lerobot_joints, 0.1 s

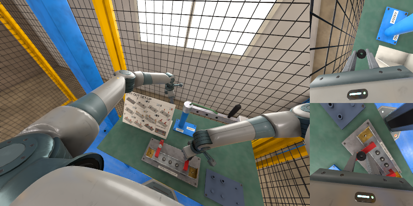R joints 84 20 -128 126 59 -62 -108, 386 -89 967, 0 0 -100, -68 73 0, 37. L joints 76 19 -99 54 93 -61 -32, 774 137 989, 8 -18 -98, -92 -40 -1, 37. Torso joints 939. Base. Camera 130 31 1668, 62 26 -73, 39 -92 0
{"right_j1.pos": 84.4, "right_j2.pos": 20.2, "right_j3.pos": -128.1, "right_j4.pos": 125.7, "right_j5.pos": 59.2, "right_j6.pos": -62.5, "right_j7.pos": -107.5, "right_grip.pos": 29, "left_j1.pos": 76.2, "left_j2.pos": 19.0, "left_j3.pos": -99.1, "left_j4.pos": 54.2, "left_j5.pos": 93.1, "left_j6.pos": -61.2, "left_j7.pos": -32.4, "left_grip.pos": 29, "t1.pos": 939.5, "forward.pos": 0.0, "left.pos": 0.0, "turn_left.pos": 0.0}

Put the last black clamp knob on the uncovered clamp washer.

{"right_j1.pos": 84.1, "right_j2.pos": 20.1, "right_j3.pos": -128.2, "right_j4.pos": 125.4, "right_j5.pos": 58.9, "right_j6.pos": -62.3, "right_j7.pos": -107.5, "right_grip.pos": 21, "left_j1.pos": 82.2, "left_j2.pos": 22.0, "left_j3.pos": -98.0, "left_j4.pos": 60.8, "left_j5.pos": 95.1, "left_j6.pos": -67.0, "left_j7.pos": -31.6, "left_grip.pos": 0, "t1.pos": 939.8, "forward.pos": 0.0, "left.pos": 0.0, "turn_left.pos": 0.0}
